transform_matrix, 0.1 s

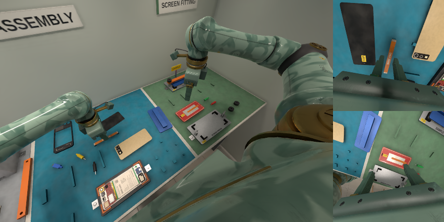R 403 -334 999, 1 0 -100, 61 -79 1, 80. L 499 61 858, 1 -1 -100, -100 -2 -1, 25. Base. Camera 145 -42 1328, 52 -35 -78, -55 -83 0
right matrix: 0.795 0.607 0.010 0.403 0.607 -0.795 -0.005 -0.334 0.005 0.010 -1.000 0.999; gripper: 0.080
left matrix: 0.024 -1.000 0.007 0.499 -1.000 -0.024 -0.008 0.061 0.008 -0.007 -1.000 0.858; gripper: 0.025
base: 0.000 0.000 0.000

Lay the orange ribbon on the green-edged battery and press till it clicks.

right matrix: 0.795 0.607 0.010 0.403 0.607 -0.795 -0.005 -0.334 0.005 0.010 -1.000 0.998
left matrix: 0.023 -1.000 0.007 0.497 -1.000 -0.023 -0.008 0.063 0.008 -0.007 -1.000 0.853
